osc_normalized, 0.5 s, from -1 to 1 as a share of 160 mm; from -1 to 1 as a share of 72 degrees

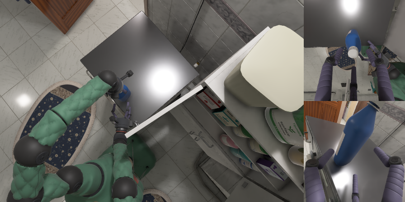R 409 326 954, 68 70 -21, 48 -22 85, 102. L 444 382 1107, 0 0 -100, 43 -90 0, 66. Camera 470 139 2086, 7 8 -99, 76 -65 0

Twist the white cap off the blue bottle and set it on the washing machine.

[-0.002, 0.000, 0.000, 0.000, 0.000, 0.000, -1.00, -0.002, 0.017, -0.121, 0.000, 0.000, 0.000, -0.29]
